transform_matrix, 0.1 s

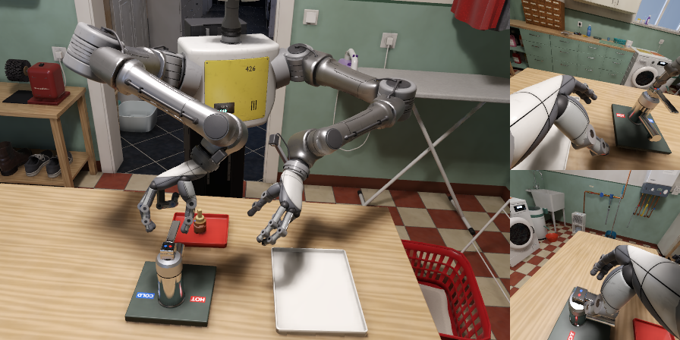R 643 -340 208, 39 -21 -90, -43 -90 2, 54, tips 13 15 134, 26 85 136, 7 85 135, -11 44 68. L 636 -129 154, -5 -71 -71, -100 8 0, 89, tips 10 2 134, 25 -104 136, 7 -104 135, -11 -43 71. Base. Camera 1333 -454 773, -78 35 -52, 37 93 6
right matrix: 0.815 -0.431 0.387 0.643 -0.379 -0.902 -0.206 -0.340 0.438 0.021 -0.899 0.208; gripper: 0.054; thumb: 0.013 0.015 0.134; index: 0.026 0.085 0.136; middle: 0.007 0.085 0.135; ring: -0.011 0.044 0.068
left matrix: -0.052 -0.997 -0.054 0.636 -0.705 0.075 -0.705 -0.129 0.707 0.001 -0.707 0.154; gripper: 0.089; thumb: 0.010 0.002 0.134; index: 0.025 -0.104 0.136; middle: 0.007 -0.104 0.135; ring: -0.011 -0.043 0.071
base: 0.000 0.000 0.000

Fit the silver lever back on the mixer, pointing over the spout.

right matrix: 0.780 -0.432 0.452 0.613 -0.363 -0.902 -0.234 -0.350 0.509 0.019 -0.860 0.229; gripper: 0.071; thumb: 0.011 0.006 0.134; index: 0.026 0.095 0.136; middle: 0.007 0.095 0.135; ring: -0.011 0.044 0.071
left matrix: -0.052 -0.997 -0.053 0.636 -0.706 0.075 -0.704 -0.129 0.706 0.001 -0.708 0.154
